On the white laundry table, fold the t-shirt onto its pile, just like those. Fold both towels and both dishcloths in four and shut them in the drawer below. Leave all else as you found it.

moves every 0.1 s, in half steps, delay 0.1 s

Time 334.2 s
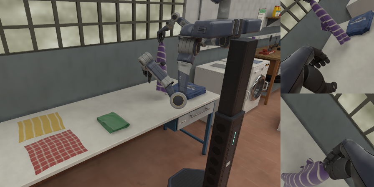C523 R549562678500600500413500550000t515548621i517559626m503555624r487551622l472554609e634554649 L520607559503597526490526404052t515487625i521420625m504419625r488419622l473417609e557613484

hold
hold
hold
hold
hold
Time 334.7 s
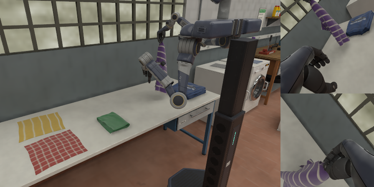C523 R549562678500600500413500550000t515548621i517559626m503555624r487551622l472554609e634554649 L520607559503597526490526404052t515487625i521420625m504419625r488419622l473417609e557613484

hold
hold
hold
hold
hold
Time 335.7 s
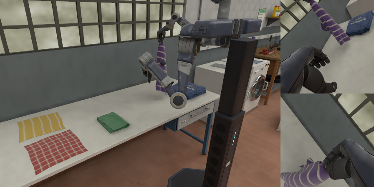C523 R549562678500600500413500550000t515548621i517559626m503555624r487551622l472554609e634554649 L520607559503597526490526404052t515487625i521420625m504419625r488419622l473417609e557613484

hold
hold
hold
hold
hold
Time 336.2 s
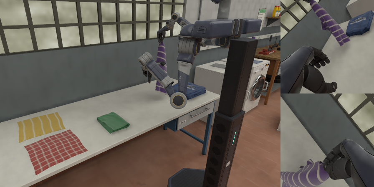C523 R549562678500600500413500550000t515548621i517559626m503555624r487551622l472554609e634554649 L520607559503597526490526404052t515487625i521420625m504419625r488419622l473417609e557613484

hold
hold
hold
hold
hold
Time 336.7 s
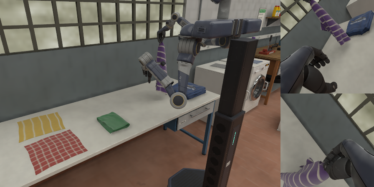C523 R549562678500600500413500550000t515548621i517559626m503555624r487551622l472554609e634554649 L520607559503597526490526404052t515487625i521420625m504419625r488419622l473417609e557613484

hold
hold
hold
hold
hold
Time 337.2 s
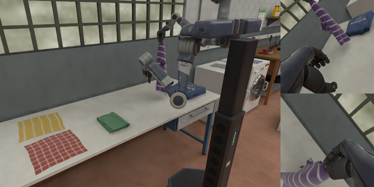C523 R549562678500600500413500550000t515548621i517559626m503555624r487551622l472554609e634554649 L520607559503597526490526404052t515487625i521420625m504419625r488419622l473417609e557613484

hold
hold
hold
hold
L505502535503492489500t500499500i500501500m500501500r500501500l500501500e496512535
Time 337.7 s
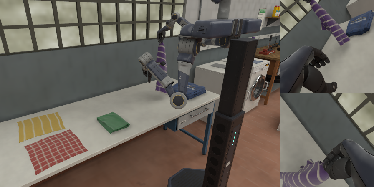C523 R549562678500600500413500550000t515548621i517559626m503555624r487551622l472554609e634554649 L520607559503597526490526404052t515487625i521420625m504419625r488419622l473417609e557613484

L506506571507484477500t500500499m500501500r500502500l500502500e494520562
L507508585507480473500t500495500i500502500m500501500e491514550
L505506586507480473500t500498500m500502500r500502500l500502500
L506506583508480474500t500495500i500503500
L507506580508480474500t499500500i500502500m500502500r500502500
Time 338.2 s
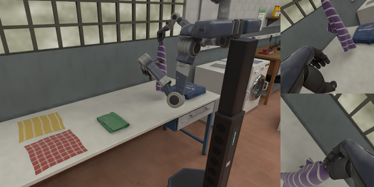C523 R549562679500600500413500550000t515548621i517559626m503555624r487551622l472554609e634554649 L521608577518593531508530405048t515484624i521422625m504421625r488421622l473419609e555616494

L508506582508480474500t500496500i500502500
L506506583508478474500t500501500r500502500l500502500
L506508583508478474500m500501500
L506508583509480473500t500501500
L506506583509480473500i500501500m500502500r500501500
